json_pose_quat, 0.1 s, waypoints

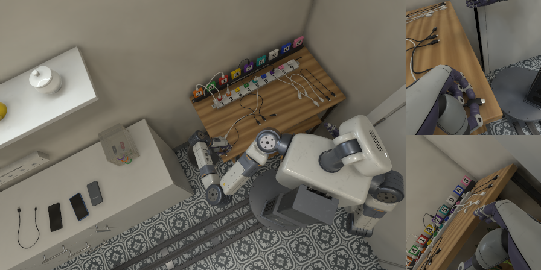R 346 -30 841, -3 100 2, 100 3 1, 96, tips 15 -12 123, 21 106 124, 4 106 125, -13 107 122, -28 104 102. L 35 425 825, -26 -35 -90, -80 60 0, 2, tips 18 -34 106, 19 -58 108, 6 -44 65, -10 -43 57, -21 -41 52. Base. Camera -270 212 2256, 23 25 -94, 42 -90 -13
{"right": {"position": [0.346, -0.030, 0.841], "rotation": [0.510, -0.482, -0.507, -0.500], "gripper": 0.096, "thumb": [0.015, -0.012, 0.123], "index": [0.021, 0.106, 0.124], "middle": [0.004, 0.106, 0.125], "ring": [-0.013, 0.107, 0.122], "little": [-0.028, 0.104, 0.102]}, "left": {"position": [0.035, 0.425, 0.825], "rotation": [0.201, 0.438, -0.871, 0.099], "gripper": 0.002, "thumb": [0.018, -0.034, 0.106], "index": [0.019, -0.058, 0.108], "middle": [0.006, -0.044, 0.065], "ring": [-0.010, -0.043, 0.057], "little": [-0.021, -0.041, 0.052]}, "base": [0.000, 0.000, 0.000]}

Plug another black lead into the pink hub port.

{"right": {"position": [0.346, -0.030, 0.842], "rotation": [0.509, -0.479, -0.512, -0.499]}, "left": {"position": [0.035, 0.425, 0.818], "gripper": 0.000, "thumb": [0.019, -0.039, 0.104], "index": [0.019, -0.054, 0.106], "middle": [0.006, -0.045, 0.063], "ring": [-0.010, -0.043, 0.056], "little": [-0.022, -0.041, 0.051]}}
